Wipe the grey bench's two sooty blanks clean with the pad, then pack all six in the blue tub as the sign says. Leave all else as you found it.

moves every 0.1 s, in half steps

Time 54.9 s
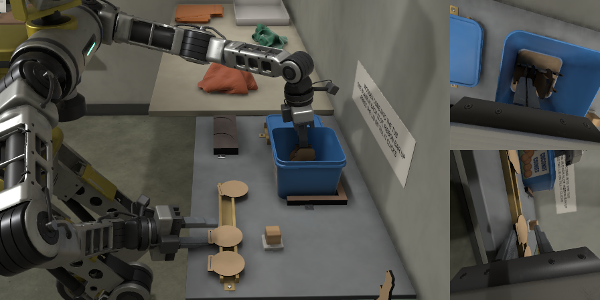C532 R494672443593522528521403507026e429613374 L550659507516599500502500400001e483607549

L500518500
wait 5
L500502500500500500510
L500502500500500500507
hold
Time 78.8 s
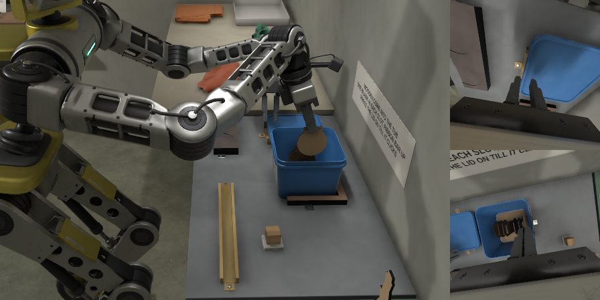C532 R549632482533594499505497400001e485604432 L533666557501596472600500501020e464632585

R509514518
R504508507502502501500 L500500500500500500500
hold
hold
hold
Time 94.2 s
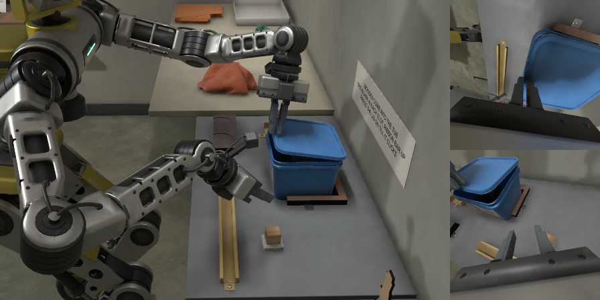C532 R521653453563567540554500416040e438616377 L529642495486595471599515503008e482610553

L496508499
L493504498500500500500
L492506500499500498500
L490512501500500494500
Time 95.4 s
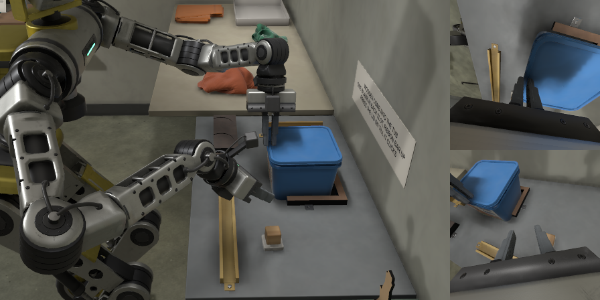C532 R521653453563567540554500416040e438616377 L527649494500596472600500502008e479619559

hold
hold
L500500500500500500509
hold
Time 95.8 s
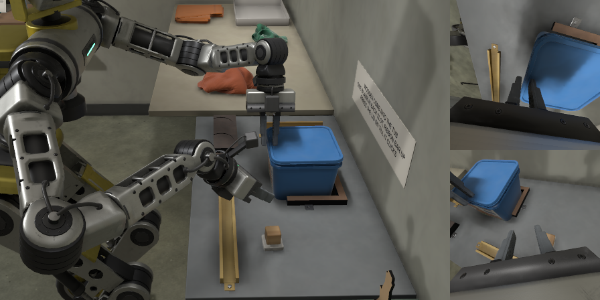C532 R520653453563567540554500416040e438616377 L527649494501596472600500502017e479619559

hold
hold
L500492500
L502476499
L521472502505498496500
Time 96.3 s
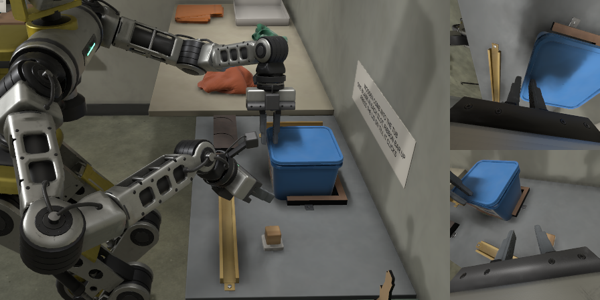C532 R521653453563567540554500416040e438616377 L527647495501596472600500502017e480618559

L558486507518496491500
L584500510527494486483
L592504510531494485500
L575508508525494487500
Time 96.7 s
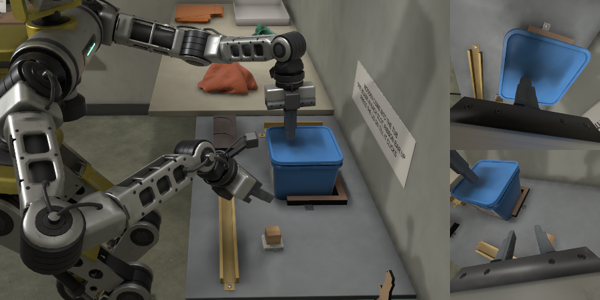C532 R521653453563567540553500415040e438616377 L542645496509599489599491505000e483607548

L546514500
L522516498
hold
hold
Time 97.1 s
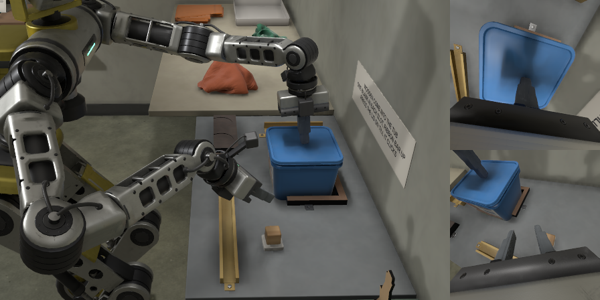C532 R521653453563567540554500416040e438616377 L548648496512599494599488506000e483603541

hold
hold
L500506500
L499512498
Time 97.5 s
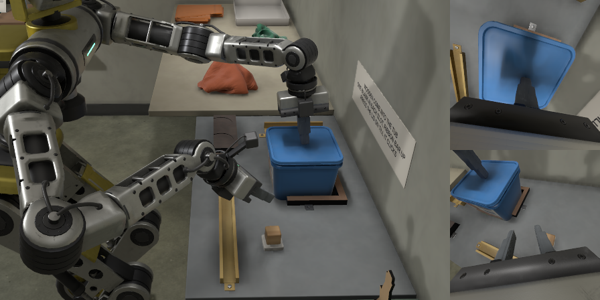C532 R520653453563567540554500416040e438616377 L548648496513599494599488506000e483603541

L500520500
L500522500
L500530500
L500538500
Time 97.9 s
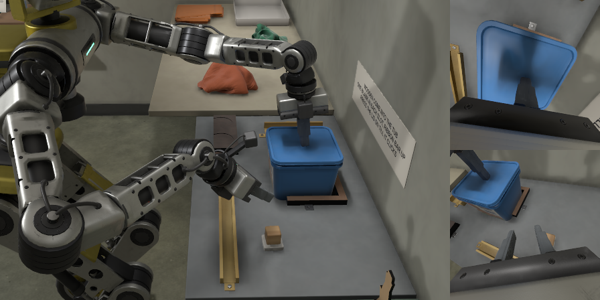C532 R520653453563567540554500416040e438616377 L548649496514599494599486506000e483604541

L500538500501500502500
hold
hold
hold
R504502501 L500514500
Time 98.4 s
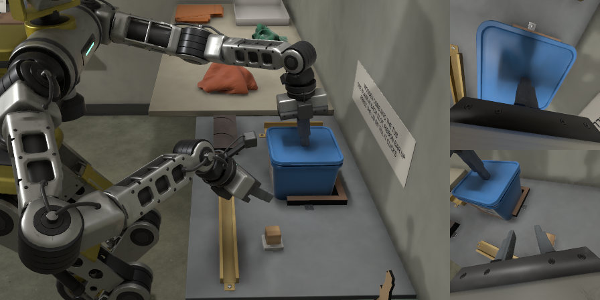C532 R520653453563567540554500416040e438616377 L548650496514599495599486506000e483604540

L500492500
L494480500
L485472500496500501500
L460478499487502506500e504518551
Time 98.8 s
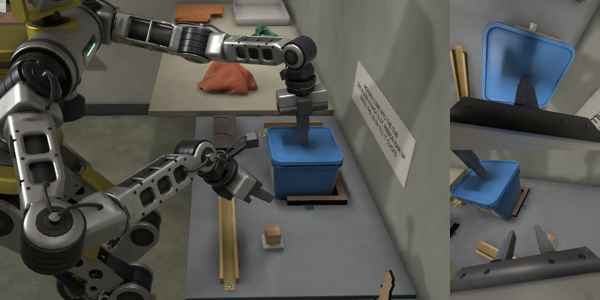C532 R521653453563567540554500416040e438616378 L547647496513599495599488506000e483603542

L437486499477506513520
L423490501471508516500
L425490500471506516500
L442494500482504509500
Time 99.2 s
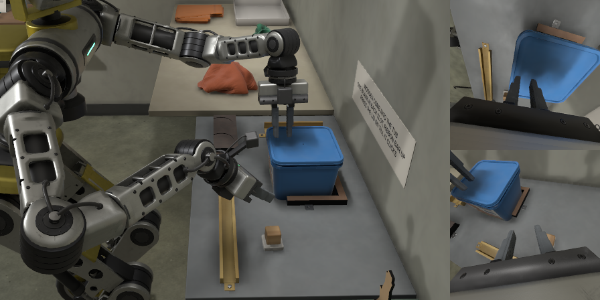C532 R521653453563567540554500416040e438616378 L533643496503597476600498503020e482613557

L461498501493502504500
L479500500
hold
hold
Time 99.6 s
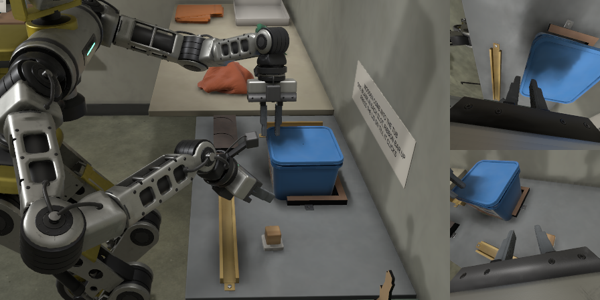C532 R521653453563567540554500416040e438616378 L527643496501596473600500502020e480616560

hold
hold
hold
L501514496
L502526491
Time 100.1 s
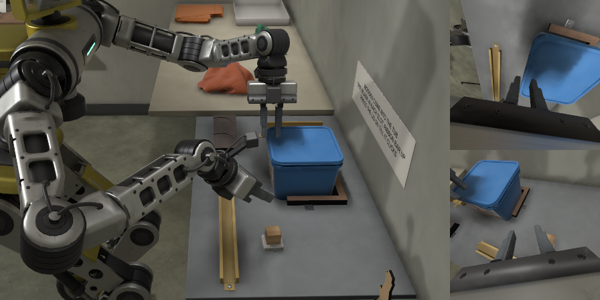C532 R521653453563567540554500416040e438616378 L527645495501596473600500502020e480616560

L502530491
L500520494
L501512498
hold
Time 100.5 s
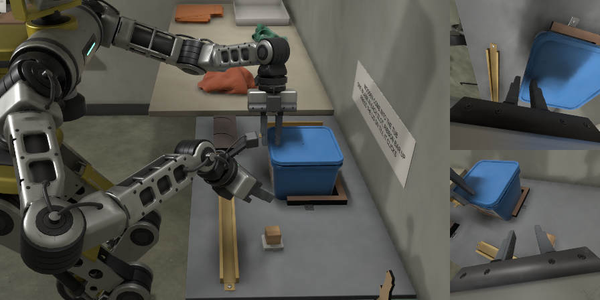C532 R521653453563567540554500416040e438616378 L528649494501596473600500502020e479618559

L500502500
L500500500500500500494
L500500500
L500500500500500500495
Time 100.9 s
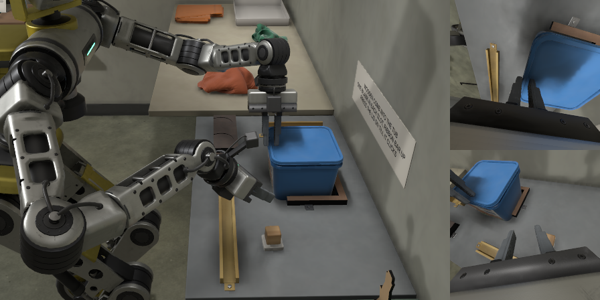C532 R521653453563567540554500416040e438616378 L528649494501596473600500502011e479618559

L500500500500502500495
L500500500500500500497
hold
L500500500500500500497
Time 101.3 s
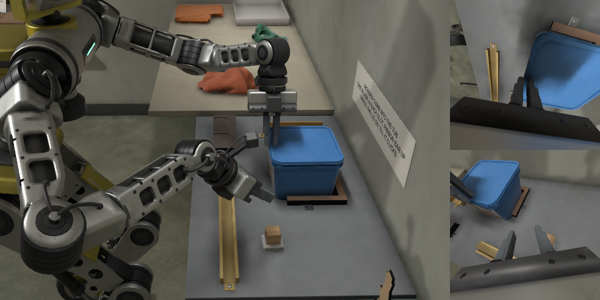C532 R521653453563567540554500416040e438616378 L528649494501596473600500502008e479618559

hold
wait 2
L500496500
hold
L500494500
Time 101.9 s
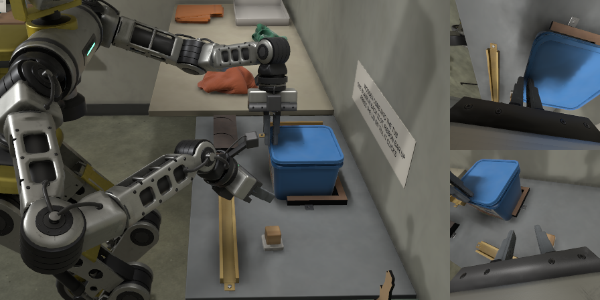C532 R521653453563567540554500416040e438616378 L528648494501596473600500502008e480618559

hold
hold
hold
L500492500
L500480500499500502500
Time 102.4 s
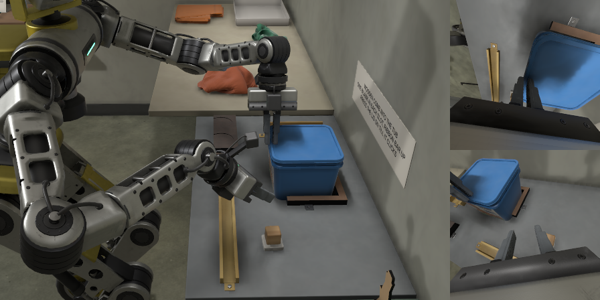C532 R521653453563567540554500416040e438616378 L528647494501596473600500502008e480617559

L504454499499500513500
L508434498500500521500
L510428497500500521500
L508438498500500516500
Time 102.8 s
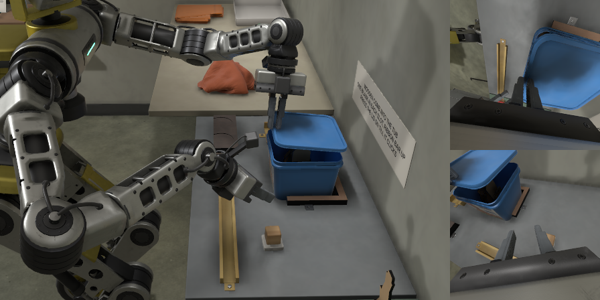C532 R521653453563567540553500416040e438616378 L529635494489595472599512502008e483608553

L504464499500500508500
hold
L501500502
hold
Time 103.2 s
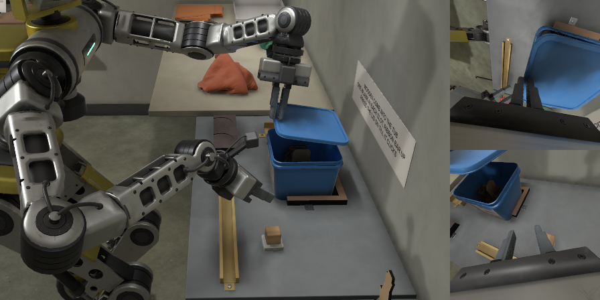C532 R521653453563567540554500416040e438616378 L529631494485595472599516502008e484604551

hold
L502532501
L503560503500498500500
L501560504
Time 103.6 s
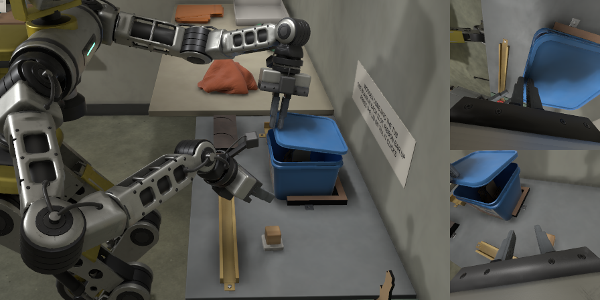C532 R521653453563567540554500416040e438616378 L530638494486595472599516503008e483607551

L498538501
L496520499
L496512501
L494510502501500496500
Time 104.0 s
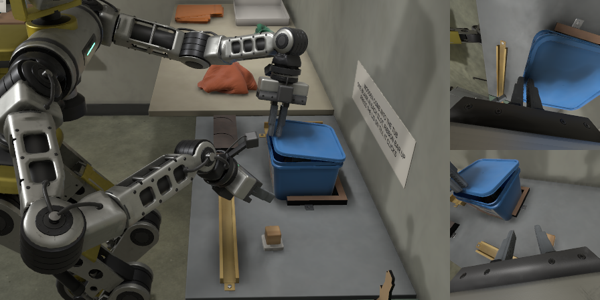C532 R521653453563567540554500416040e438616378 L529643494486595472599515503008e482611552

L492514500500500492500
L492518500501500489500
L494520500501500487500
L496518499501500487500
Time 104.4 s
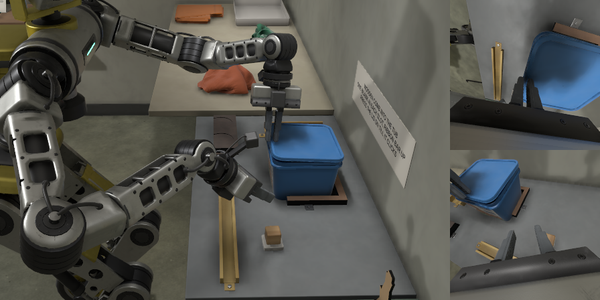C532 R521653453563567540554500416040e438616378 L528646494495596472600506503008e481616556

L498514499500500492500
L500512500500500494500
L500510500500500494500
hold
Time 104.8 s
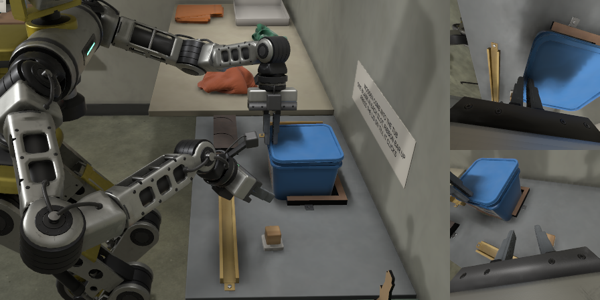C532 R521653453563567540554500416040e438616378 L527648494501596472600500503008e479618558

L500508500
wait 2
L500500500
L502490501
L506476500500500508500
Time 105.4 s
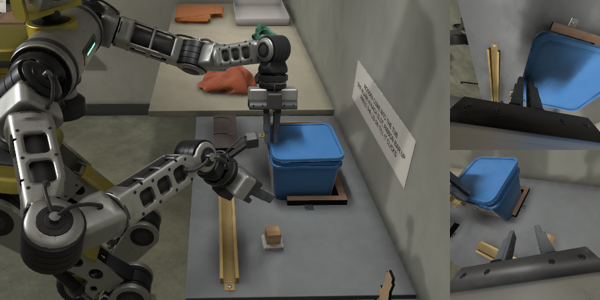C532 R521653453563567540554500416040e438616378 L528647495500596472600501503008e480618558

L510468499499502517500
L510468499500502521500
L508472500499500519500
L506482498
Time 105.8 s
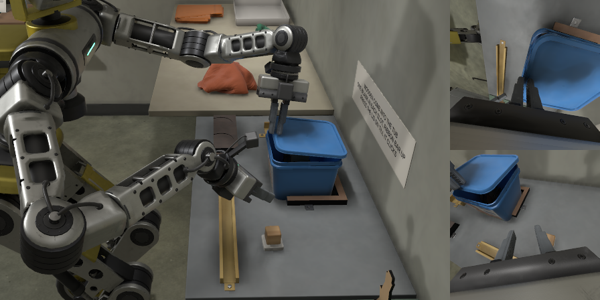C532 R521653453563567540553500416040e438616378 L530640494486595472599515502008e482610552

L502494499
hold
hold
hold
L499508502501500504500
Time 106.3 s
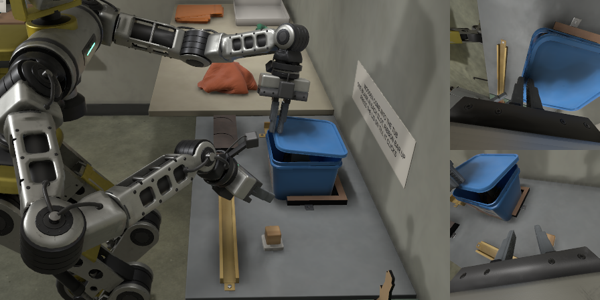C532 R521653453563567540554500416040e438616378 L530640494486595472599515502008e483609552

L497514503500500508500
L494512500
L491504498
L490502501
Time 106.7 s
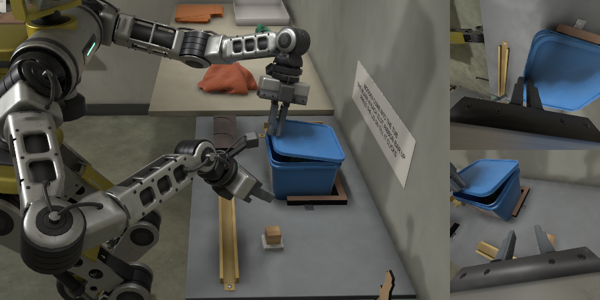C532 R521653453563567540554500416040e438616378 L529642495483594472598518502008e482610551

L492504500
L492514500500500492500
L492526500501500481500e491530534
L492526500501500481500
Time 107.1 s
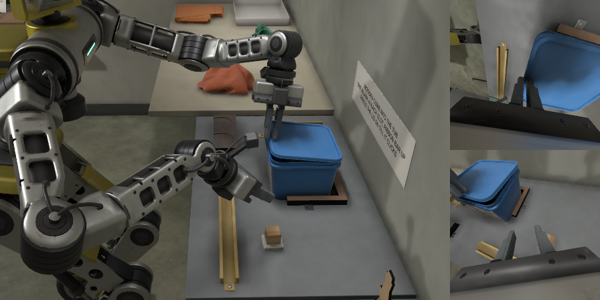C532 R521653453563567540554500416040e438616378 L527645495490595472599511502008e481614556

L494518500499500490500
L498512501500500494500
L498510501500500494500
hold
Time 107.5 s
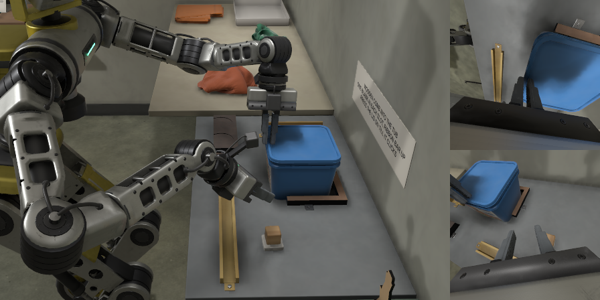C532 R521653453563567540554500416040e438616378 L526648495497596472600504502008e480618559

L500502500
hold
hold
L500500500499500498509
hold
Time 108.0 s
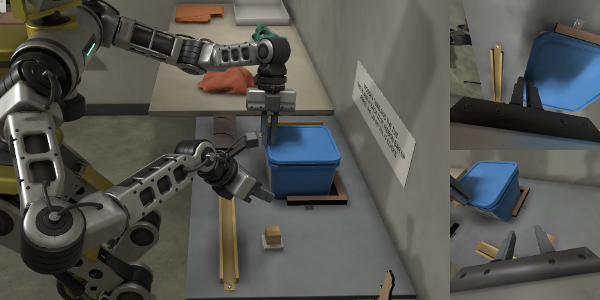C532 R521653453563567540554500416040e438616378 L526648494497596472600503502017e479618559

hold
hold
L500496500
L500482500
L506470500504500499500
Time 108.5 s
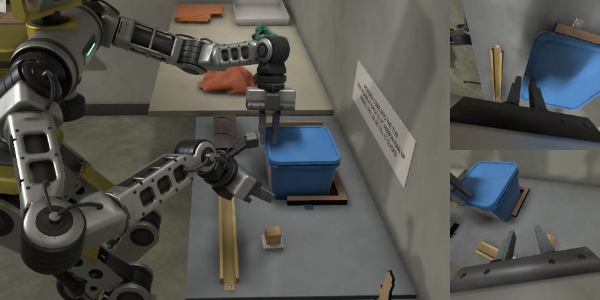C532 R521653453563567540554500416040e438616378 L526647495498596472600503502017e480618559

L539480506512498492500
L574500511525494485483
L592508510530492481500
L590510508528494482500
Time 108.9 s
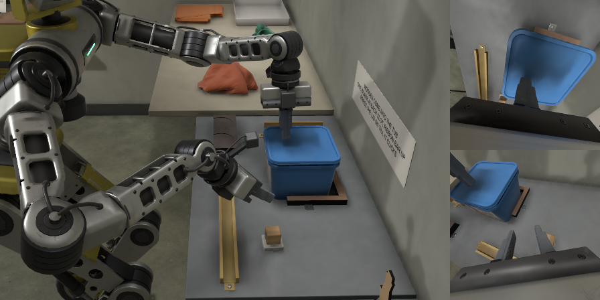C532 R521653453563567540553500415040e438616378 L539645496507599486600494506000e483608550

L562516506519496486500
L533524499
L513524496
L503520497
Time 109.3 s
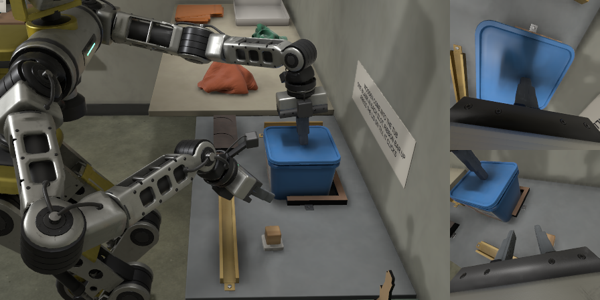C532 R521653453563567540554500416040e438616378 L548649497513599495599488507000e483603542

hold
hold
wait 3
L500516500
L500522500
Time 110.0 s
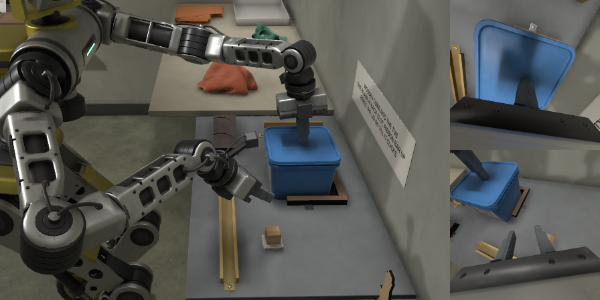C532 R521653453563567540554500416040e438616378 L548649496513599495599487507000e483604542

hold
hold
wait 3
L498528501
L498534501
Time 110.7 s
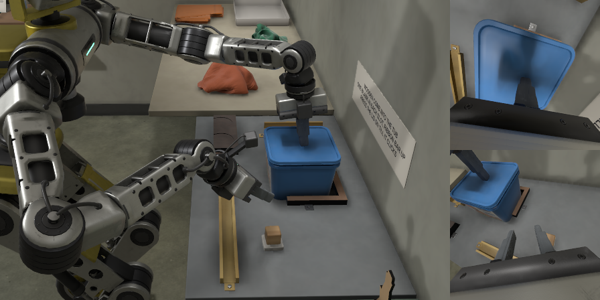C532 R520653453563567540554500416040e438616378 L548650496514599495599486506000e483604542

L498536501
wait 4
L498542501
L498548501
hold
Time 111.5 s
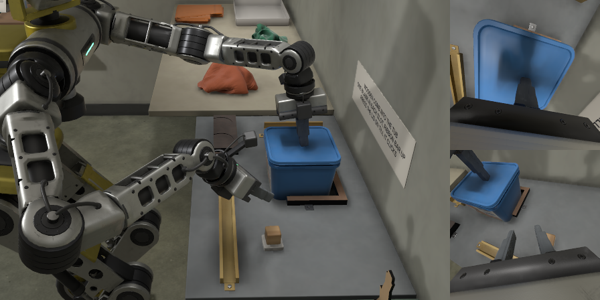C532 R520653454563567540554500416040e438616378 L548650496515599495599485506000e483604542

L498548501
hold
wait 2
L500518500
L498494501
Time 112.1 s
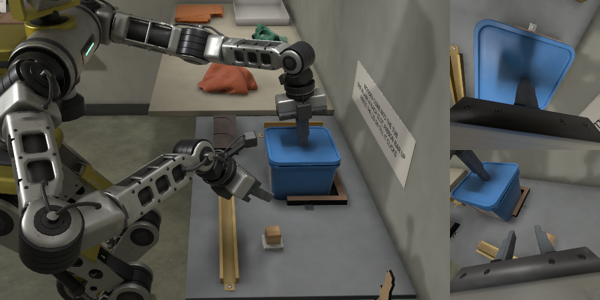C532 R520653453563567540554500416040e438616378 L548650496514599496599486506000e483604541

L496480499
L485472500496500501500
L460478499485504506500
L436486501475506513520e498540575
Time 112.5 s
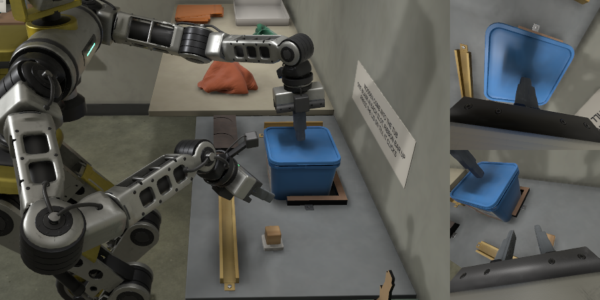C532 R521653453563567540554500416040e438616378 L545646496512599493599488506000e483605546

L423488501471508516500
L421488501473508516500
L440494500482506509500
L461498501
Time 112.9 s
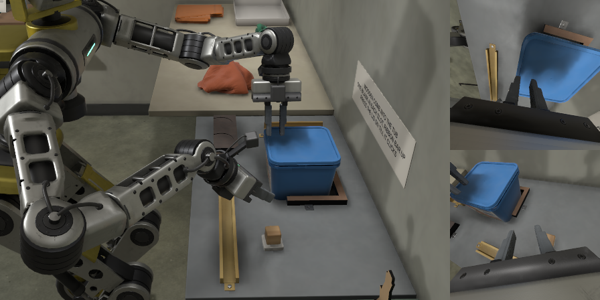C532 R521653454563567540554500416040e438616378 L529643497502596473600499502020e481615560

L481500499
L494500500
hold
hold
hold
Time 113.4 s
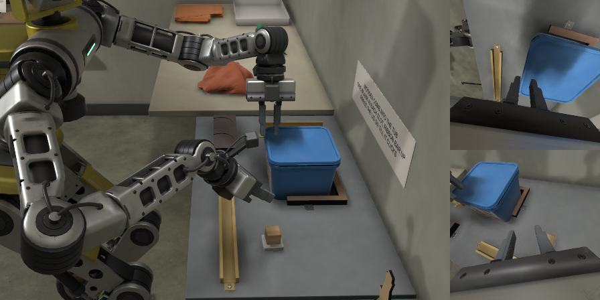C532 R521653453563567540554500416040e438616378 L527643496501596473600500502020e480616561

L498518494
L495532491499500502500
L495532491
L500520494
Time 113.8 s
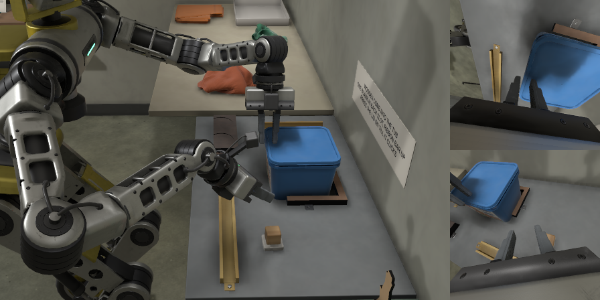C532 R521653453563567540554500416040e438616378 L526648495500596472600501502020e479618560

L501512496
hold
hold
L500502500500500500494
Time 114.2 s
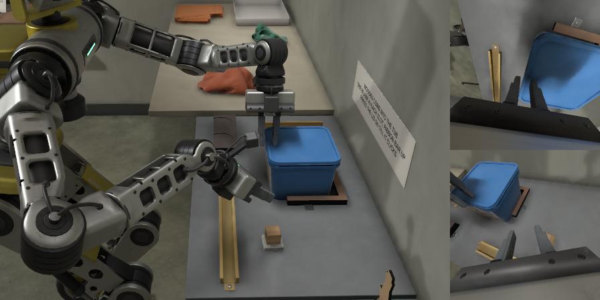C532 R521653453563567540554500416040e438616378 L526649495500596472600501502020e479619560

hold
L500502500500500500495
hold
L500502500500500500497
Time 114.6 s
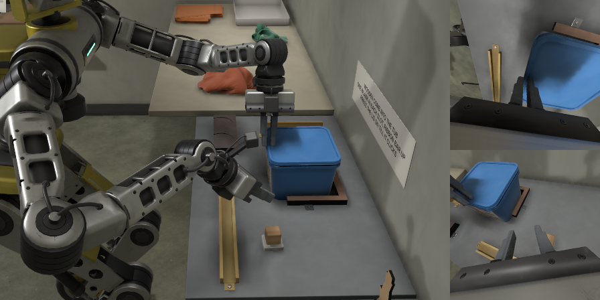C532 R521653453563567540554500416040e438616378 L526649495500596472600500502009e479619560

hold
hold
hold
L500500500
L500496500
hold
L500496500
hold
L500496500
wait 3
L500502500
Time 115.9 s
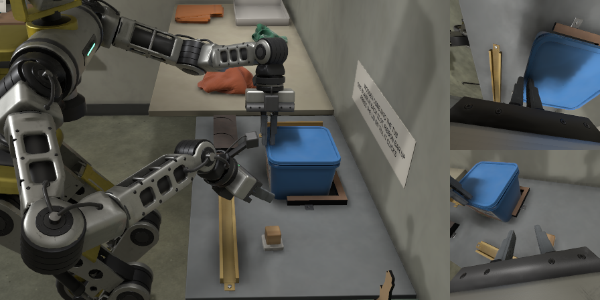C532 R521653453563567540554500416040e438616378 L526649495500596472600501502008e479619560

L500504500
hold
hold
L500502500
hold
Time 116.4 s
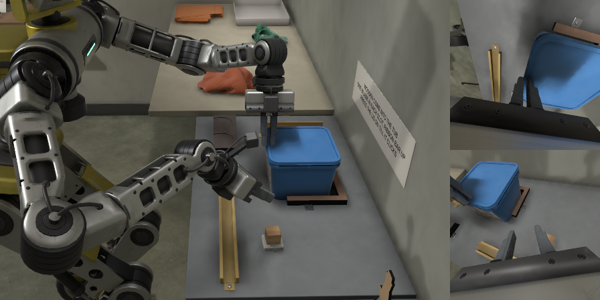C532 R521653453563567540554500416040e438616378 L526649495500596472600500502008e479619560

L500500500501500502510
hold
hold
hold
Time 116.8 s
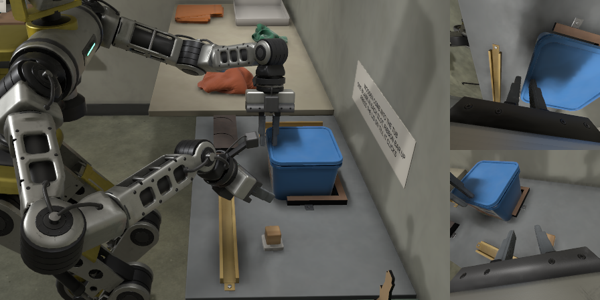C532 R521653453563567540554500416040e438616378 L526649495500596472600501502018e479619560

R498498499500500500520 L500498500
R491490496 L500482500
R479480493 L495462504
R466466489 L474444520
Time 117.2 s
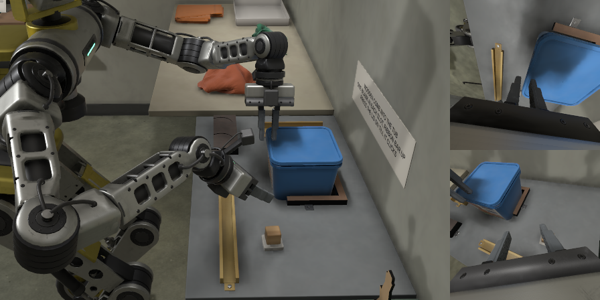C532 R518650452563567540553500415060e437614376 L525644495500596472600501502018e480617560

R454454486 L454440542499500498540e498480561
R448446483 L438450561500500500540e493468593
R450448483 L431464573500500500540e484462606
R461460486 L428472576e473464605
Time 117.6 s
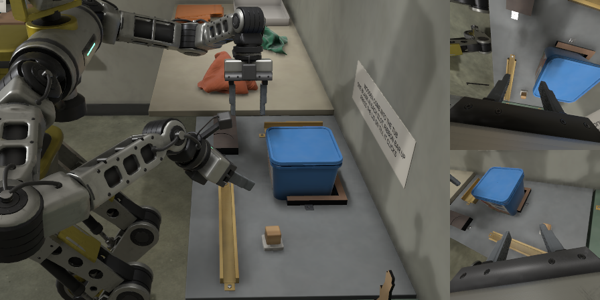C532 R507640449563567540553500415060e429603371 L512634508501596472600499502060e478612577

R473472493 L429476574501500502500e466470595
R487486497 L446484559e469482569
L463490539
L481496520
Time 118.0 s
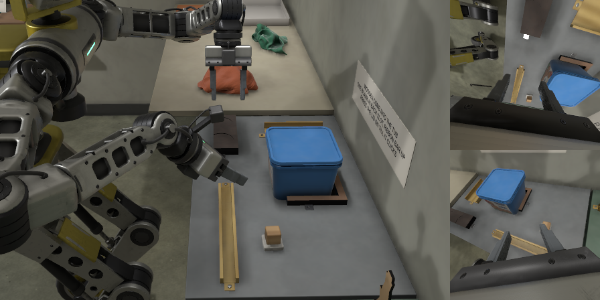C532 R504637448563567540553500416060e425599370 L501630519501596472600500502060e472608592

hold
hold
hold
hold
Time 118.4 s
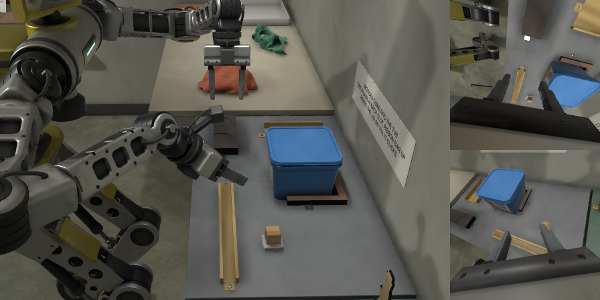C532 R505637448563567540554500416060e425599370 L501630520500596472600501502060e471608593

hold
hold
hold
hold
